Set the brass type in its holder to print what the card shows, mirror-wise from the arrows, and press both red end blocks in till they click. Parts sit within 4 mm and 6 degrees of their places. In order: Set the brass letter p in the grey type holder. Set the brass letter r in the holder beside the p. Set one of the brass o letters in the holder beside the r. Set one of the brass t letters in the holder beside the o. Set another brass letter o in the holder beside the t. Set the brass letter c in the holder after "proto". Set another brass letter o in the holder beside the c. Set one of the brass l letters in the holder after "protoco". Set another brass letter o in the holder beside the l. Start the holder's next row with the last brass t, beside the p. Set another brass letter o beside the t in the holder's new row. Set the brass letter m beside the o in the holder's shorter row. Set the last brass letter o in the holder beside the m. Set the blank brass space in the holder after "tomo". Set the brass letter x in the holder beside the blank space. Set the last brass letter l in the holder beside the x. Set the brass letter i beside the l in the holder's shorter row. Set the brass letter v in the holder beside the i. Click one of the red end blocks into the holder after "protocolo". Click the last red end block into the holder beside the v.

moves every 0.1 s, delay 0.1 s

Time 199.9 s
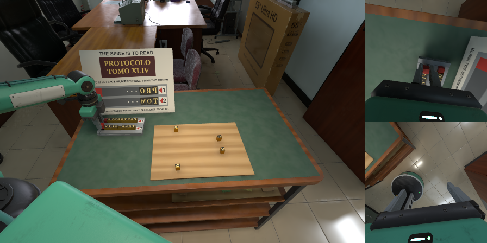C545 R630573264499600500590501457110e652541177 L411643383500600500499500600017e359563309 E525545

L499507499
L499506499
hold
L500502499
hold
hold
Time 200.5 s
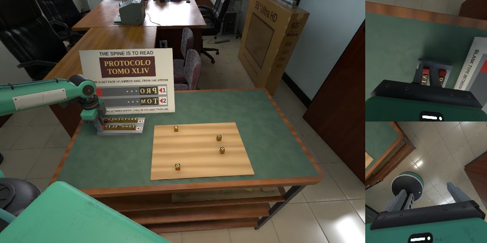C545 R631573264499600500590501457110e652541177 L410645383500600500499500600017e359564310 E525545

hold
L500503499
L500505499
L500506499
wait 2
L500509499
L500510499500500500500
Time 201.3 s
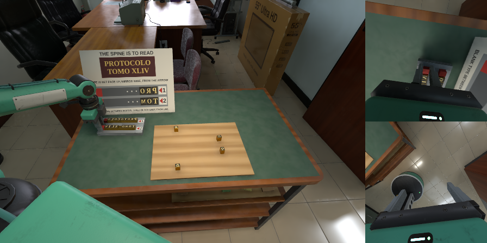C545 R631573264499600500590501457110e652541177 L410646384500600500499500600017e359564311 E525545

L500511499
hold
hold
hold
L500505499
L500500499
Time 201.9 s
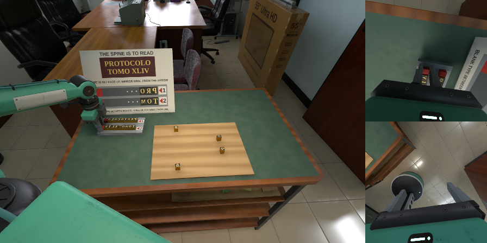C545 R631573265499600500590501457110e652540178 L410646384500600500499500600017e359564311 E525545

L500498499
L500496499
hold
hold
L500498499
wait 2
